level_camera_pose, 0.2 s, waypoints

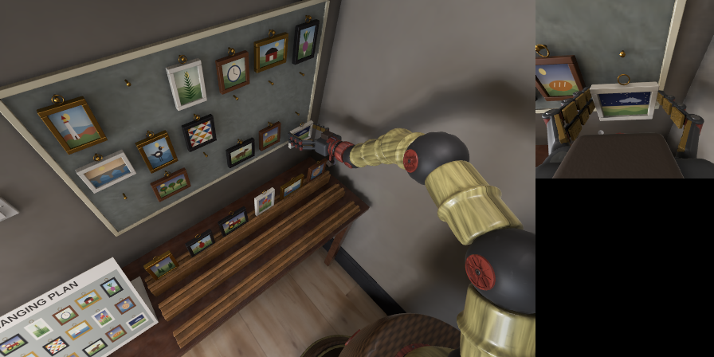R 151 763 869, -59 26 77, 79 0 61, 119. Base. Camera 1037, 1 78 63, 100 -1 0
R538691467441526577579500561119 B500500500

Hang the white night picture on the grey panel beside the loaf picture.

R538690467441526577579500561108
